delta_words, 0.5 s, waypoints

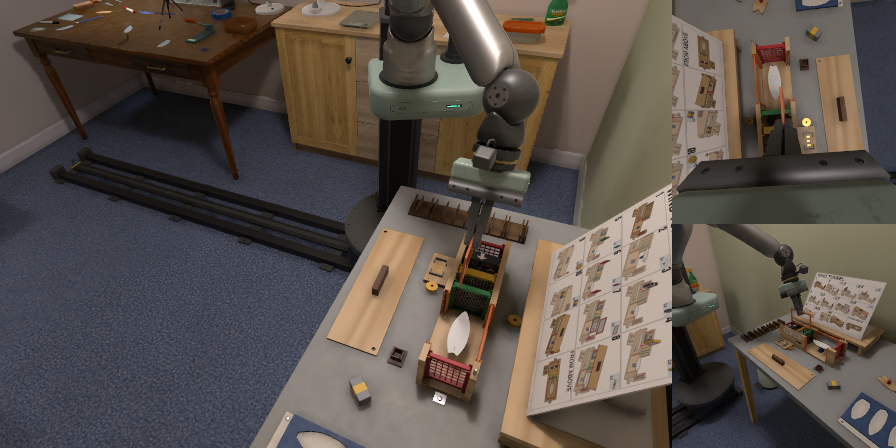R 193 510 500, -18 91 -37, -90 0 44, 2. Base. Camera 671, -4 68 73, 100 6 0

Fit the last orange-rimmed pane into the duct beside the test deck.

R left 63 down 15 near 84 tipnear 1 close 2 B500500500
